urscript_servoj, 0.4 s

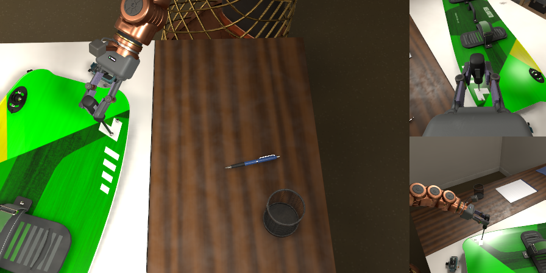R joints -69 9 36 18 50 -13 81, 750 302 215, 85 12 -52, 16 -99 4, 27. Torso joints 520. Camera 954 839 1082, -32 -33 -89, -70 72 -1
servoj([-1.2102, 0.1547, 0.6330, 0.3133, 0.8699, -0.2335, 1.4206])
rq_move(184)
set_torso([0.520])

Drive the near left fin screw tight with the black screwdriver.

servoj([-1.3164, 0.2330, 0.5265, 0.2588, 1.1662, -0.3124, 1.5679])
rq_move(252)
